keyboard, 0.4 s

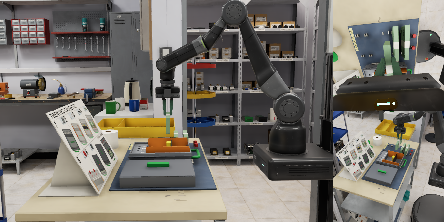R 3 231 1585, 0 100 3, 100 0 -1, 19. Base. Camera 413, 0 14 99, 100 1 0

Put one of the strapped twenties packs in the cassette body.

> d17 s95 i3 x19
